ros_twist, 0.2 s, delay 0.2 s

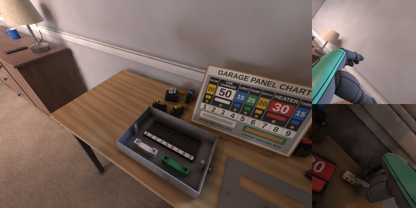R 412 -724 18, 16 -6 -99, 92 -35 17, 11, tips 15 33 125, 24 58 126, 6 58 125, -10 40 66, -21 39 59. L 414 396 382, 72 -70 -4, -65 -64 -40, 96, tips 15 12 123, 21 -106 124, 4 -106 125, -13 -107 122, -28 -104 102. Base. Camera 129 -6 534, 73 -5 -68, -6 -100 1

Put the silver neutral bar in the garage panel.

right_twist: {linear: {x: 0.000, y: 0.000, z: 0.000}, angular: {x: 0.00, y: 0.00, z: 0.00}}
right_gripper: {position: 0.000}
right_thumb: {thumb_x: 0.007, thumb_y: 0.051, thumb_z: -0.024}
right_index: {index_x: -0.005, index_y: -0.012, index_z: -0.014}
right_middle: {middle_x: 0.000, middle_y: -0.013, middle_z: -0.014}
right_ring: {ring_x: 0.000, ring_y: 0.002, ring_z: -0.012}
right_little: {little_x: 0.002, little_y: 0.003, little_z: -0.012}
left_twist: {linear: {x: 0.000, y: 0.000, z: 0.000}, angular: {x: 0.00, y: 0.00, z: 0.00}}
left_gripper: {position: 0.096}
left_thumb: {thumb_x: 0.000, thumb_y: 0.000, thumb_z: 0.000}
left_index: {index_x: 0.000, index_y: 0.000, index_z: 0.000}
left_middle: {middle_x: 0.000, middle_y: 0.000, middle_z: 0.000}
left_ring: {ring_x: 0.000, ring_y: 0.000, ring_z: 0.000}
left_little: {little_x: 0.000, little_y: 0.000, little_z: 0.000}
cmd_vel: {linear: {x: 0.000, y: 0.000}, angular: {z: 0.00}}
